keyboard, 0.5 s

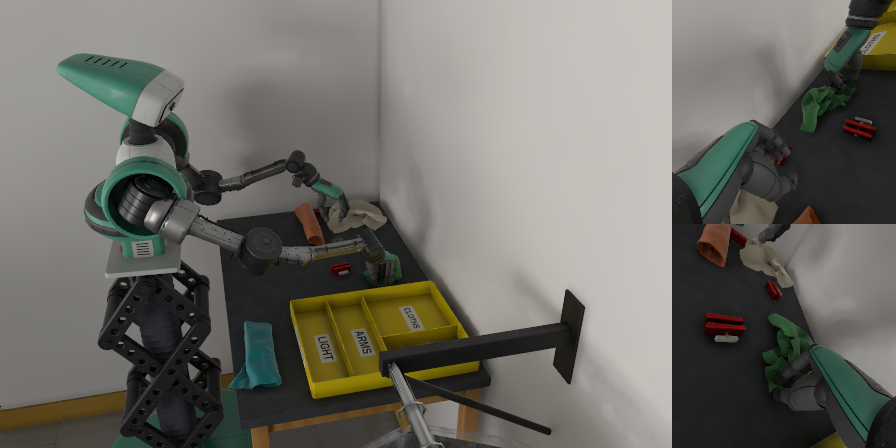R 95 1050 1617, 1 100 2, 36 -2 93, 0, tips 15 39 126, 21 54 126, 4 54 126, -13 47 122, -27 49 109. L -32 946 1837, 6 100 0, -99 6 11, 26, tips 15 -26 124, 21 -67 125, 4 -68 125, -13 -68 122, -27 -70 109. Base. Camera 1069, -1 47 88, 100 3 0

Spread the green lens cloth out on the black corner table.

R> a3 r23 s6
